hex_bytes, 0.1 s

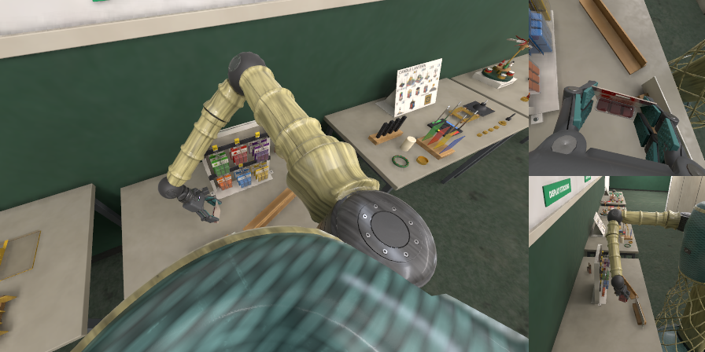R -228 813 400, 53 85 -1, -3 1 -100, 72. Base. Head -43 54. Camera 942, 0 81 59, 100 0 0

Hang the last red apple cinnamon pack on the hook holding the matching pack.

86A8377987197F696062B800800800800800
